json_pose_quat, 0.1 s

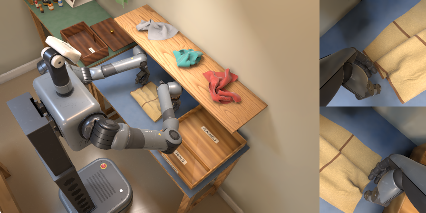R 549 -74 901, -53 6 -85, 85 3 -53, 27, tips 17 25 124, 25 68 125, 6 69 125, -14 68 121. L 549 198 885, -58 -5 -81, -81 6 58, 26, tips 17 -26 123, 25 -68 125, 6 -68 124, -14 -68 121. Base. Camera -111 -728 2259, 39 42 -82, 78 -62 5
{"right": {"position": [0.549, -0.074, 0.901], "rotation": [0.217, -0.676, -0.684, 0.170], "gripper": 0.027, "thumb": [0.017, 0.025, 0.124], "index": [0.025, 0.068, 0.125], "middle": [0.006, 0.069, 0.125], "ring": [-0.014, 0.068, 0.121]}, "left": {"position": [0.549, 0.198, 0.885], "rotation": [0.238, 0.660, -0.686, -0.193], "gripper": 0.026, "thumb": [0.017, -0.026, 0.123], "index": [0.025, -0.068, 0.125], "middle": [0.006, -0.068, 0.124], "ring": [-0.014, -0.068, 0.121]}, "base": [0.000, 0.000, 0.000]}

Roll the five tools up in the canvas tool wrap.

{"right": {"position": [0.546, -0.072, 0.903], "rotation": [0.203, -0.683, -0.685, 0.156], "thumb": [0.017, 0.024, 0.124], "middle": [0.006, 0.068, 0.125], "ring": [-0.015, 0.068, 0.121]}, "left": {"position": [0.549, 0.199, 0.886], "rotation": [0.226, 0.653, -0.699, -0.183], "index": [0.026, -0.068, 0.124]}}
